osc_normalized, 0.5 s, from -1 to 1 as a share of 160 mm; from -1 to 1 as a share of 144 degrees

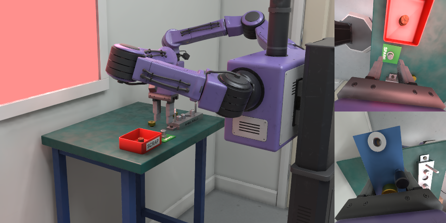R 604 -226 100, 0 0 -100, -100 -5 0, 61. L 425 71 76, 0 0 -100, 100 5 0, 42. Base. Camera -454 1236 538, 57 -77 -29, -80 -60 1

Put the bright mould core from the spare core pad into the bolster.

[0.000, 0.000, 0.000, 0.000, 0.000, 0.000, -0.07, 0.001, -0.007, -0.252, 0.001, 0.002, 0.045, 0.11, 0.000, 0.000, 0.000]
